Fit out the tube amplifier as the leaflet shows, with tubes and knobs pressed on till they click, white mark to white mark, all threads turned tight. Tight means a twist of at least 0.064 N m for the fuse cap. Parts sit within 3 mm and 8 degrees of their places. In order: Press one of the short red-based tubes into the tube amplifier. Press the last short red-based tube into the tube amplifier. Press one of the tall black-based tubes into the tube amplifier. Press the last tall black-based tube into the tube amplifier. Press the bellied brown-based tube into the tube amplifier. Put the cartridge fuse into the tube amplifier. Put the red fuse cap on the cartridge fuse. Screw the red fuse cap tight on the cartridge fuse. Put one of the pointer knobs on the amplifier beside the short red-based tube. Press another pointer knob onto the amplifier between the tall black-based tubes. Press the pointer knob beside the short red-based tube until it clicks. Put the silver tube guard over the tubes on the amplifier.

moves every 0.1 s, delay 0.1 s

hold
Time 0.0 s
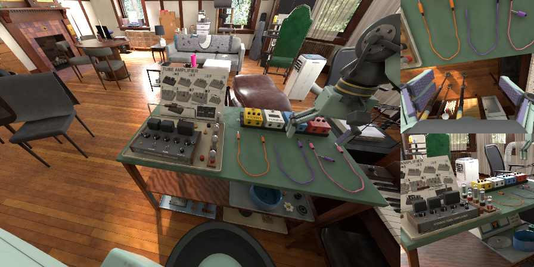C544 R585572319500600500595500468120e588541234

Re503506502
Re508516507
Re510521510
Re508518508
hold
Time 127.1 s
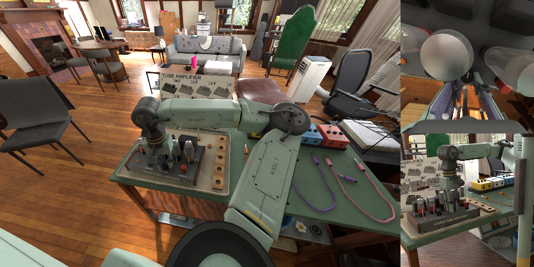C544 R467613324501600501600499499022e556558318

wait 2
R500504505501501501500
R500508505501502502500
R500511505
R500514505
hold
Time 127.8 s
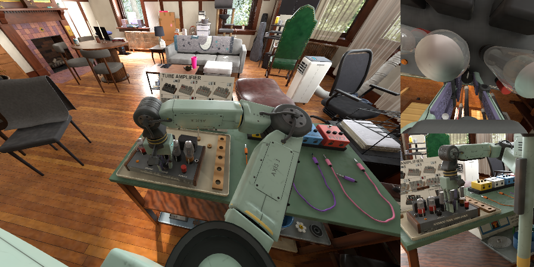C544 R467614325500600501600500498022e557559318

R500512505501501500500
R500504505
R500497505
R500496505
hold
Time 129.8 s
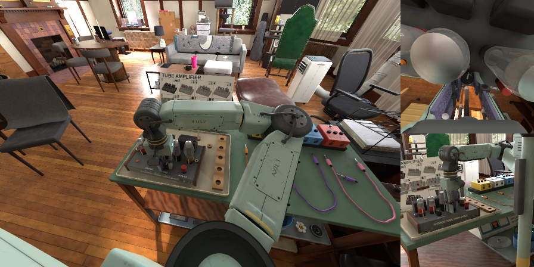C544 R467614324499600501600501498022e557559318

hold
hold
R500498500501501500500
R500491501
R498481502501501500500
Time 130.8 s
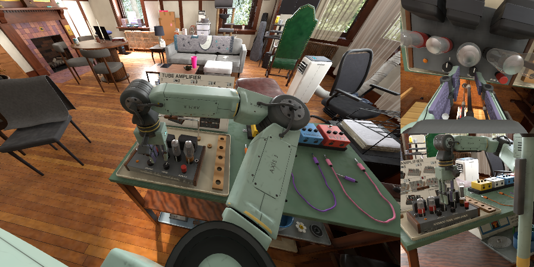C544 R461602326499600502600501496031e551552319

R474506507500502500500
R482511505
R489512503
hold
hold
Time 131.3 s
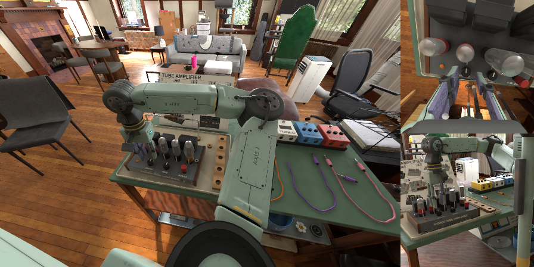C544 R450604329500600501600500493034e540552325

R500500500
hold
R500502500
R500505499
R500510499499500500500
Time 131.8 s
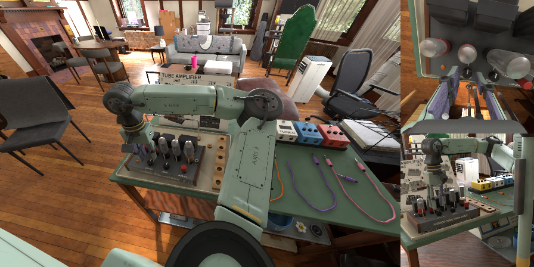C544 R450605329500600502600500493034e540552325

R500516498
R500519498
R500515498499499500500
R500509499499499500475
R500504500
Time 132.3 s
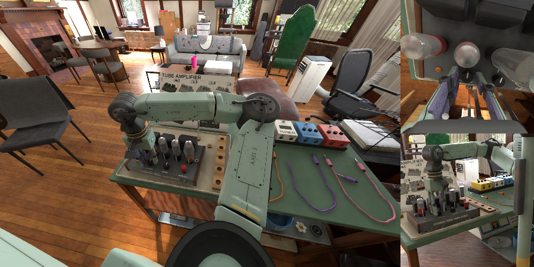C544 R450612328500600500600500494034e540556326

hold
hold
hold
hold
hold
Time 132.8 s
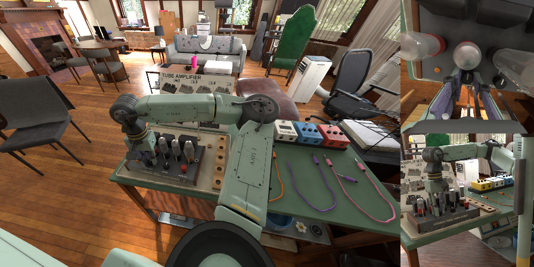C544 R450613328500600500600500494022e540556326

hold
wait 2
R500504500
R500507500
R500510500
R500513500
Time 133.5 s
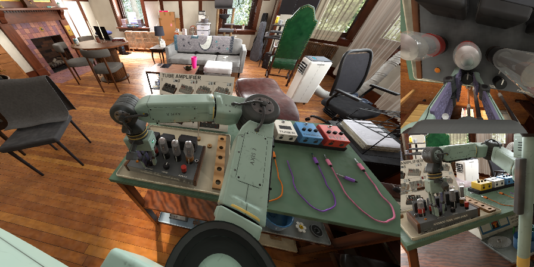C544 R450614329500600500600500494022e540556326

R500513499
R500511500
R500503500
R500496500
R500495500
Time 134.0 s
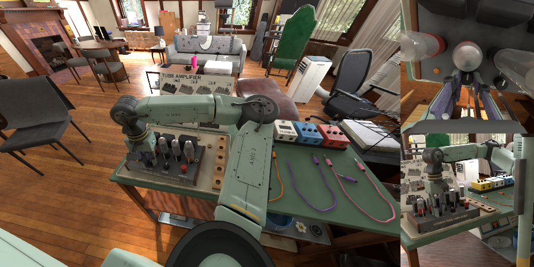C544 R450614328500600500600500494022e540557326

hold
hold
R500497500
R500499500
hold
R500500500
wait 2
R500500500500500500510
R500500500500500500509
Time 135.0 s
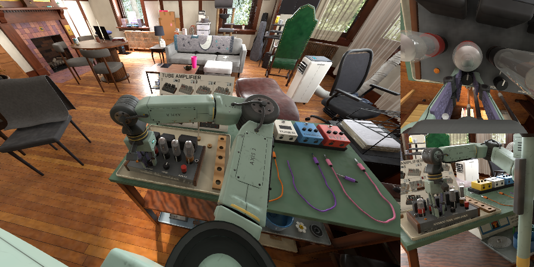C544 R450615328500600500600500494022e540557326

hold
hold
R500496500
R500489500
R500476501500501500500
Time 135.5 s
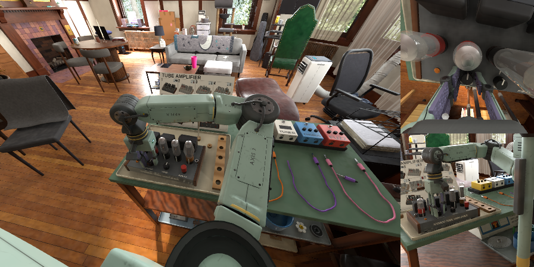C544 R450613328500600500600500494031e540556326

R500461502500502500500
R498449510500509500500
R496443522500518500500
R496447538500530500500
R498456552500543500500
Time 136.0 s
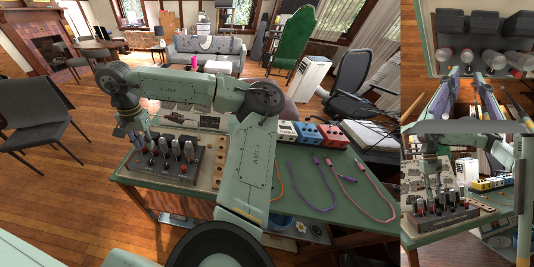C544 R449591335499600500597501477031e538547324

R504472560500551500503e484483498
R510486564500556500500e487497503
R518497563500556500500e491502504
R526501562501557499500e495500501
R529505554501552499500
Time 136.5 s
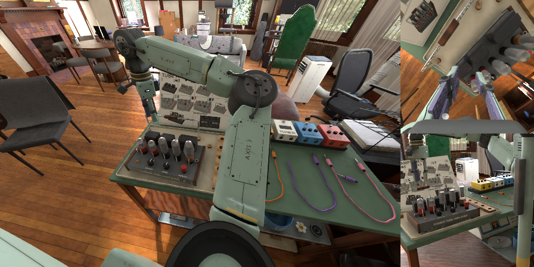C544 R453580365500600499541499409034e531540323

R529512544501544500500
R524518531501532500500
R517520519501520500500
R508515509501510500500
hold
